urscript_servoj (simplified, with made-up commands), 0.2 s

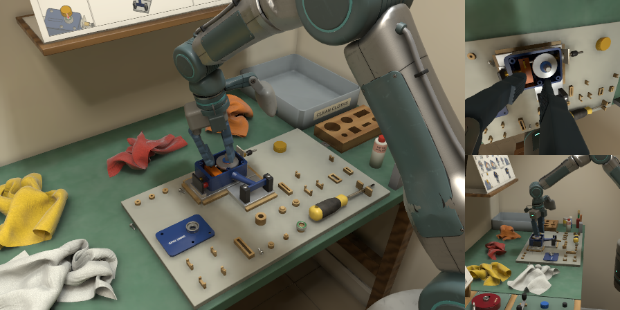R joints 2 36 91 -13 59 -143, 598 -69 107, -11 -18 -98, -52 -83 21, 30. Torso joints 113. Base. Camera 13 436 695, 59 -53 -60, -66 -75 0
servoj([0.0387, 0.6238, 1.5933, -0.2196, 1.0372, -2.5023])
rq_move(170)
set_torso([0.113])
set_base([0.000, 0.000, 0.0000])

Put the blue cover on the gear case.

servoj([-0.0368, 0.5902, 1.6871, -0.1712, 1.0035, -2.2857])
set_base([0.000, 0.000, -0.0001])
